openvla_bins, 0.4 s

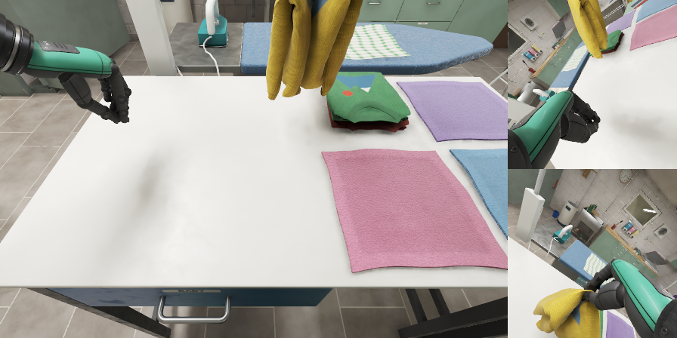R 91 -304 344, 0 48 88, -2 -88 48, 0, tips 16 39 125, 23 52 126, 9 52 127, -12 47 121, -27 49 110. L -233 -92 415, 5 59 80, -72 58 -38, 0, tips 15 -43 123, 22 -52 126, 4 -49 125, -13 -51 121, -28 -53 109. Base. Head 0 42. Camera 1282, 0 -65 -76

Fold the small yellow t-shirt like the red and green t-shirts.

128 128 128 128 128 128 0 128 128 128 128 128 128 128 128 128 128 128 128 128 128 128 128 128 128 128 128 128 0 128 128 128 128 128 128 128 128 128 128 128 128 128 128 128 132 42 127 128 128
